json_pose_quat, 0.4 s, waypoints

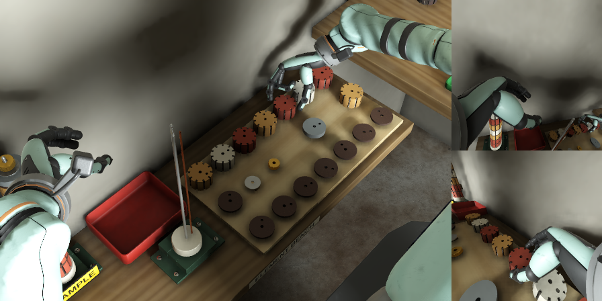R 541 -295 40, -22 60 -77, 94 35 0, 34, tips 13 7 104, 12 71 105, 5 36 62. L 469 180 381, 8 -81 -58, -100 -9 -1, 40, tips 13 -13 104, 18 -65 105, 4 -66 105. Base. Camera 32 378 949, 44 -43 -79, -71 -70 -2
{"right": {"position": [0.541, -0.295, 0.040], "rotation": [0.279, -0.538, -0.772, -0.195], "gripper": 0.034, "thumb": [0.013, 0.007, 0.104], "index": [0.012, 0.071, 0.105], "middle": [0.005, 0.036, 0.062]}, "left": {"position": [0.469, 0.180, 0.381], "rotation": [0.308, 0.654, -0.599, 0.343], "gripper": 0.040, "thumb": [0.013, -0.013, 0.104], "index": [0.018, -0.065, 0.105], "middle": [0.004, -0.066, 0.105]}, "base": [0.000, 0.000, 0.000]}

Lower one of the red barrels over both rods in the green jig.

{"right": {"position": [0.541, -0.295, 0.034], "rotation": [0.278, -0.538, -0.772, -0.194], "gripper": 0.030, "thumb": [0.013, 0.011, 0.104], "index": [0.012, 0.067, 0.105]}, "left": {"thumb": [0.012, -0.013, 0.104]}}
